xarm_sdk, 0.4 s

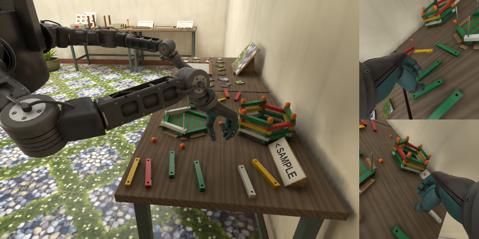R 697 -336 899, 1 -1 -100, 99 17 0, 27, tips 15 26 124, 24 68 126, 6 68 126, -10 40 66. L 692 226 866, 0 0 -100, -92 40 0, 28, tips 15 -26 124, 24 -68 125, 6 -68 125, -10 -40 66. Base. Camera 482 -897 1280, 13 87 -48, 99 -16 -1
right.set_servo_cartesian([697.3, -335.5, 898.7, 179.7, 0.3, 99.9])
right.set_gripper_position(243)
right.move_thumb(14.8, 25.6, 124.5)
right.move_index(23.7, 68.1, 125.8)
right.move_middle(6.0, 68.1, 125.9)
right.move_ring(-10.1, 40.5, 66.0)
left.set_servo_cartesian([692.2, 225.8, 866.0, 180.0, -0.1, -113.8])
left.set_gripper_position(243)
left.move_thumb(14.6, -25.5, 124.3)
left.move_index(23.8, -67.9, 125.3)
left.move_middle(6.2, -68.1, 124.9)
left.move_ring(-9.8, -40.0, 66.0)
base.move(0.0, 0.0, 0.0)

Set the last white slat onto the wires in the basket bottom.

right.set_servo_cartesian([749.5, -418.6, 874.6, 179.6, 0.5, 85.7])
right.set_gripper_position(244)
right.move_thumb(14.8, 25.8, 124.5)
right.move_index(23.7, 68.5, 125.8)
right.move_middle(6.0, 68.0, 125.9)
right.move_ring(-10.1, 40.5, 66.2)
left.set_servo_cartesian([692.2, 225.3, 866.0, 180.0, -0.2, -113.8])
left.set_gripper_position(247)
left.move_thumb(14.7, -26.0, 124.5)
left.move_index(23.8, -68.6, 125.4)
left.move_middle(6.2, -68.8, 125.0)
left.move_ring(-9.9, -40.0, 66.1)
